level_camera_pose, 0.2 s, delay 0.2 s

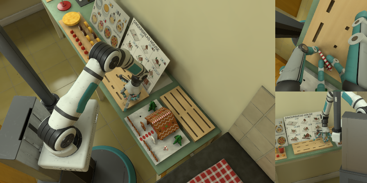R -132 1327 741, -34 94 -7, 94 34 8, 34, tips 0 -25 147, 113 -37 129, 15 20 147, -15 20 147, -111 -36 131. Base. Camera 1370, -5 86 50, 100 6 0
R467832435466594493594534508034t500500500i500500500m500500500r500500500l500500500 B500500500

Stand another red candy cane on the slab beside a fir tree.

R467832435466594493594534508026t500505500m497495500r503496500l499500498
